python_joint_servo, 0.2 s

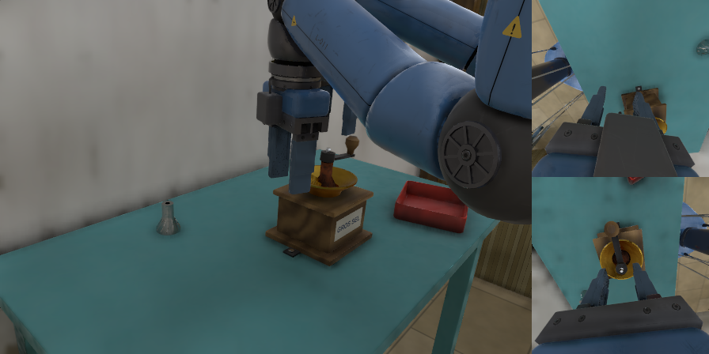R joints -25 21 91 0 -112 -78, 513 -17 217, 0 0 -100, -97 -22 0, 44. L joints -10 -1 114 0 -113 91, 416 156 184, 1 -1 -100, 99 -16 1, 50. Torso joints 816. Base. Camera -11 501 391, 76 -54 -36, -57 -82 5
right.servo_j([-0.431, 0.374, 1.580, -0.003, -1.953, -1.367])
right.gripper.move(0.044)
left.servo_j([-0.173, -0.012, 1.987, 0.007, -1.966, 1.588])
left.gripper.move(0.050)
torso.move(0.816)
base.move(0.000, 0.000, 0.000)

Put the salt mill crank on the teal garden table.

right.servo_j([-0.452, 0.380, 1.566, 0.001, -1.943, -1.345])
left.servo_j([-0.130, -0.048, 2.012, 0.001, -1.962, 1.388])
